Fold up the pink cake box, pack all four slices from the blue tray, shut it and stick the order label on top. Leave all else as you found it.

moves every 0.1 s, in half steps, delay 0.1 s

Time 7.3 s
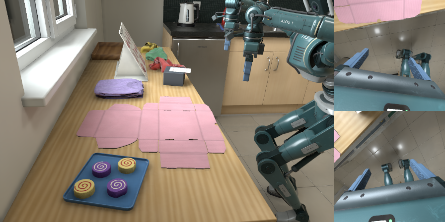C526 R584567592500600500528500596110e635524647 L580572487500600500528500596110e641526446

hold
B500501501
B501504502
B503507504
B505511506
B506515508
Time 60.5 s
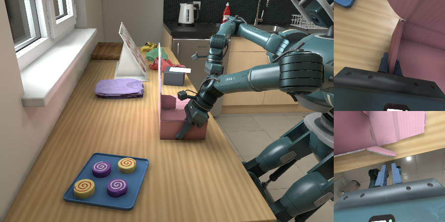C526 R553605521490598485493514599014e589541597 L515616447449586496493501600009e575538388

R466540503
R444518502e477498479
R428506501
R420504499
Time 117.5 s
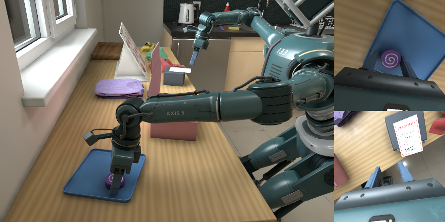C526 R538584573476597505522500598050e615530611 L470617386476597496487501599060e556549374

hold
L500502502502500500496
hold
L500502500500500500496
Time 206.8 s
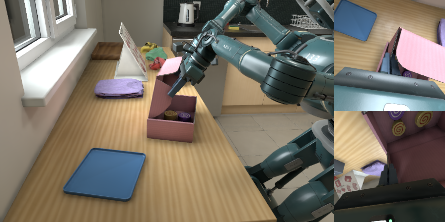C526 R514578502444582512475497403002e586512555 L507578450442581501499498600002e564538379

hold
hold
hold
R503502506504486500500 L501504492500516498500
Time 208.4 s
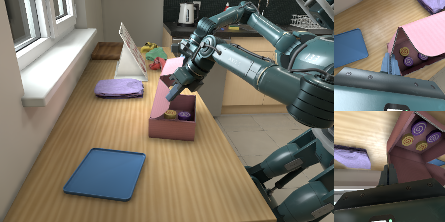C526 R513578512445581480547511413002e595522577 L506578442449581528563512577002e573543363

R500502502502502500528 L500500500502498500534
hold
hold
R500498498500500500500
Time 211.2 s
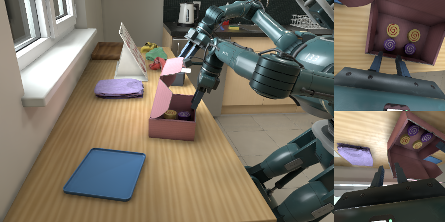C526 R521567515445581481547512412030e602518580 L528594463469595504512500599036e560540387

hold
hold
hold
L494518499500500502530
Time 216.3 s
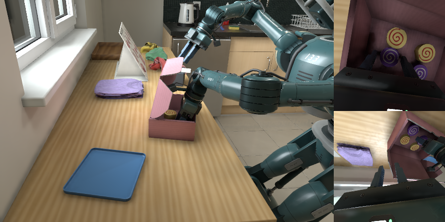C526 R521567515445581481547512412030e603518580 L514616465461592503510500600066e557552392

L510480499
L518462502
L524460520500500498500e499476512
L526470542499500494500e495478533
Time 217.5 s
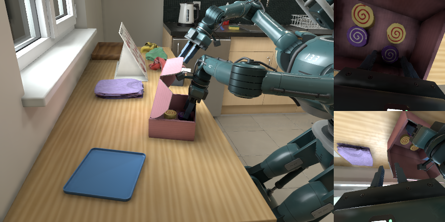C526 R521567515445581481547512412030e603518580 L524614486468595503509500600066e555550412

L496518500
hold
hold
hold
L500500500500500500496
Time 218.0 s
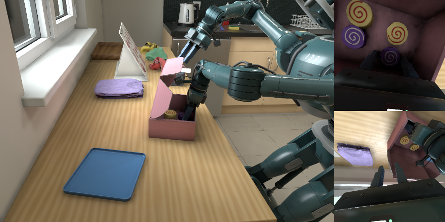C526 R521567515445581481547512412030e603518580 L523617487467595503510500600066e555553412

hold
L500500500500500500496
hold
L500500500500500500496
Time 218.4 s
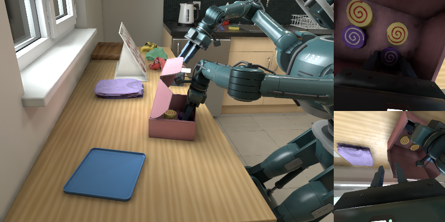C526 R521567515445581481547512412030e603518580 L523617487467595503510500600059e555553412

hold
L500500500500500500496
hold
L500500500500500500496
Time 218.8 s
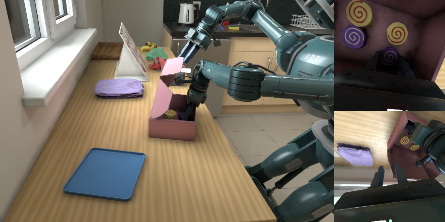C526 R521567515445581481547512412030e603518580 L523617487467595503509500600051e555553412

hold
L500500500500500500496
hold
L500500500500500500496
hold
L500500500500500500496
hold
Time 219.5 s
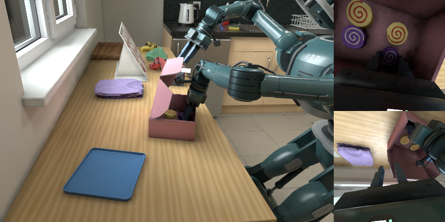C526 R521567515445581481547512412030e603518580 L523617487467595503509500600046e555553412

L500500500500500500496
hold
L496500500
L488498501500500504500
L482498504501500506500
L478500504501500506500
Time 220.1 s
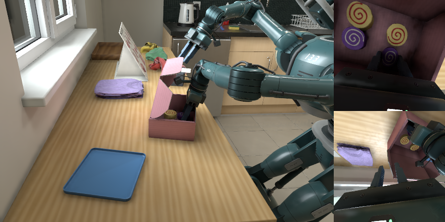C526 R521567515445581481547512412030e603518580 L522617487466594503509500600044e555553412

L478500502501500506500
L480500502501500506500
L484500501501500506500
hold
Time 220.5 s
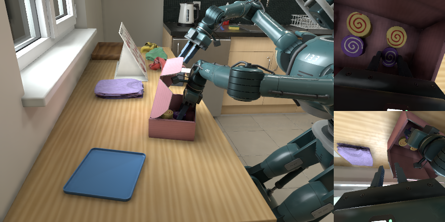C526 R521567515445581481547512412030e603518580 L517617487462593503509500600044e555553413

hold
hold
L500500500500500500518
hold
hold
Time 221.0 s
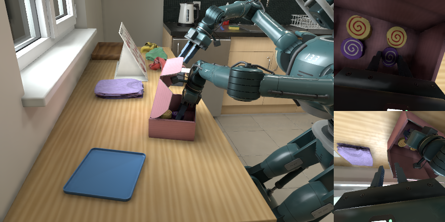C526 R521567515445581481547512412030e603518580 L516617487461592503510500600046e555553413

hold
hold
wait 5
L506486499e500488500
L518462498e501472494
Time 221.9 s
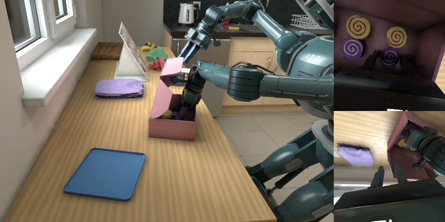C526 R521567515445581481547512412030e603518580 L516617487461592503510500600062e555553413

L528440498e503462488
L536428497e505458486
L536426497e507456485
L532434495
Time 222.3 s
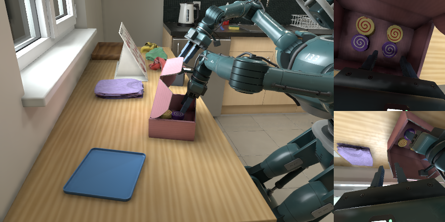C526 R521567515445581481547512412030e602518580 L522605487461592504510500600062e555545411

L525446488500504500500
L519462470500508500500
L521466444500514500500
L527458419500522502500
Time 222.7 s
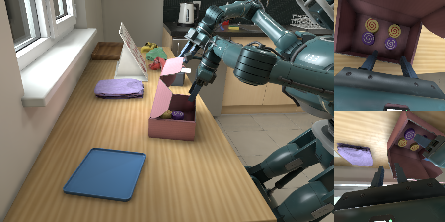C526 R521567515445581481547512412030e603518580 L528593484461592505512500599062e557539406

R500500500 L532448405500526504500e532476387
L533446399498528504500
L517446400499530508500
L491446400497532514500
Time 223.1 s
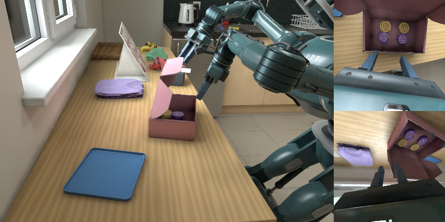C526 R521567515445581481547512412030e603519580 L535581461460591513533501594062e566535376

L467444400498534520500
L452440404500536524500
L441450419500532524500e558518431
L429470448498526520500e533512463
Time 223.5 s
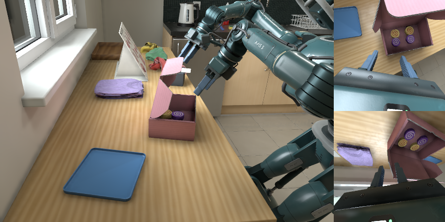C526 R521567515445581481547512412030e603519580 L529570443453585523554507584062e577538359

L430490482499518514500
L440508507
L461514515
L483508512
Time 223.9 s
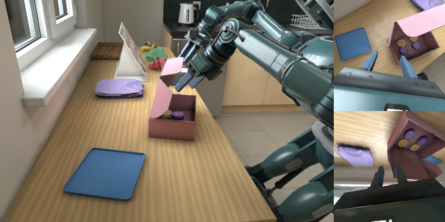C526 R521567515445581481547512412030e603519580 L515567437448580530564513576062e580541356

hold
hold
hold
R500500500500500500494 L500500498500500500462
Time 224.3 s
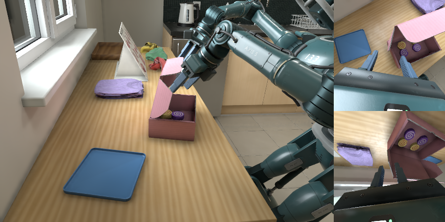C526 R521567515445581481547512412030e603519580 L513568438448580530564513576062e578541358

hold
hold
hold
hold
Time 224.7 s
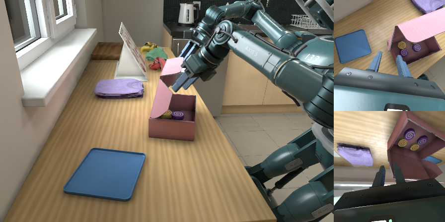C526 R521567515445581481547512412024e603519580 L513568438448580530564513576031e578541358

hold
hold
hold
R496508498 L496508504
R486520497500498500500 L487520509
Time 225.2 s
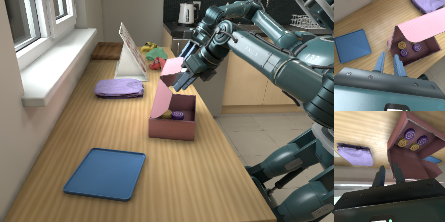C526 R521567515445581481547512412024e603518580 L513568438448580530564513576024e578541358

R477532494 L479530512500500498500
R475538494502498500500 L475534512
R475538492502496502500 L475536514500500498500
R477534494 L477532512
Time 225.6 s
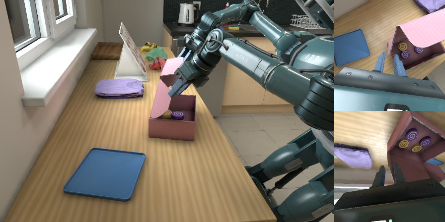C526 R515575513445581481549513414024e597521578 L508576441449581530564512576024e574544361

R484524495500498500500 L483524510
R494510497 L492510505
hold
R500500502
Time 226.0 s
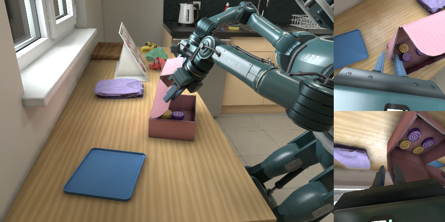C526 R513578512445581480550513414024e595523577 L505579442449581530564512576024e573545362

L500500500
R500500500500500500476 L500500500500500500476
hold
hold
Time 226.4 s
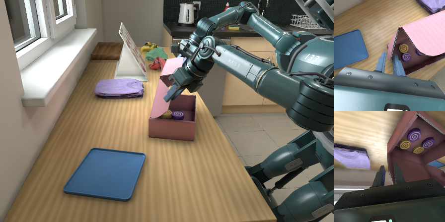C526 R513578512445581480550513414015e595523577 L506579442449581530564512576011e573545362

hold
hold
hold
hold
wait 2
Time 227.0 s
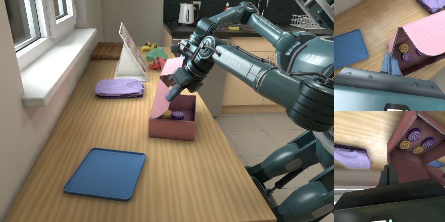C526 R513578512445581480550512414002e595523577 L506579442449581529564513576002e573545362

hold
R500500498498510500500 L502500504502492498500
R503500490494526501500 L505500508506476497500
R505500484492540501500e489470469 L507502513508462495500e488484521
R504498478490552499500e482464455 L508502519509450493500
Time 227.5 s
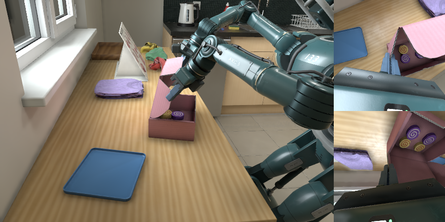C526 R514578511443581485538509408002e595521575 L506579444446580525554510584002e572544363

R502498474488558499500e475468446 L508500523511444493500
R500498474488558499500e473472440 L506502526511442493500
R498498476488554499500 L504502524509446493500
R496498478490548499500 L500502520509456493500
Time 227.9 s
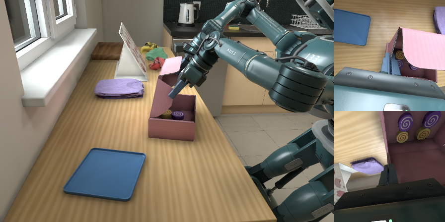C526 R514578505442582505491500400002e589513561 L508578449441581505510501599002e565539375

R499500484494534505500 L503504514508470499500
R505506492497514512500 L508510505505486508500
R514514499502502522500 L516516499504496518500
R522520498503500530500 L522524496504498526500
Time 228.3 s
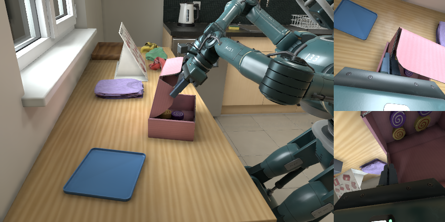C526 R515579503437576513477497403002e587511557 L509580451435576500497497600002e564540378

R526526498503500536500e501494492 L526528496503500532500
R526530498503500538500 L526532496503500536500
R522530498503500538500 L524534496505498536500
R518532496503502538500 L520536496505498536500e496528498
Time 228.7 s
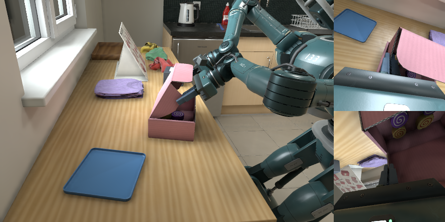C526 R521585503418555514479493403003e585513554 L515586450416555502498493600002e565546374

R516532497503502536500 L516534497503500534500
R514530497503500532500 L514532497503500530500
R510526499502500528500e467532465 L512530499504498526500
R508522499502500524500 L508524499504498522500
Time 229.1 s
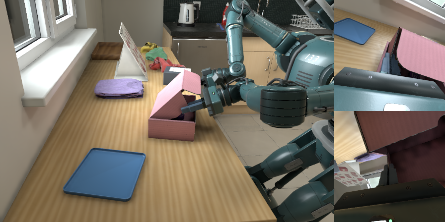C526 R524591502408535515481490402002e579519549 L517592450406534504500491600002e564551375

R504514500501500516500 L506516499501500512500
R502506500 L502508500500500504500
hold
hold
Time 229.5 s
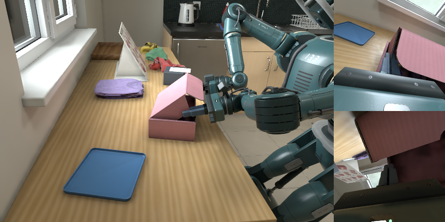C526 R525594502405526515482490402002e574524544 L518594450403525504501490599002e562556377

R500500500498502500512
hold
R500500500500500500500
hold
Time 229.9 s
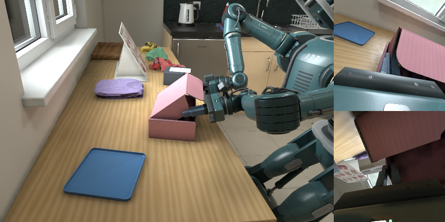C526 R525594502405526516481489402015e574524544 L518594450403525504501490599002e562556377

hold
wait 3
R504498500
R528492500
R549484504500496496500
